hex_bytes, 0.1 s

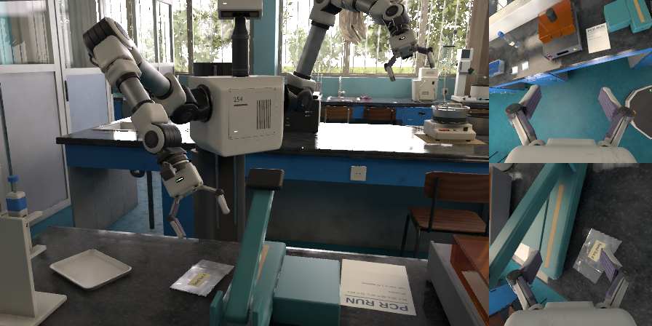R -85 346 841, 46 79 -40, -88 47 -9, 96. L 476 33 1213, 4 73 -68, -87 36 34, 96. Camera 484, 0 24 97, 100 0 0

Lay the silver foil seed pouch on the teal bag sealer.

7F68658696A77E5891000801800800800800800000
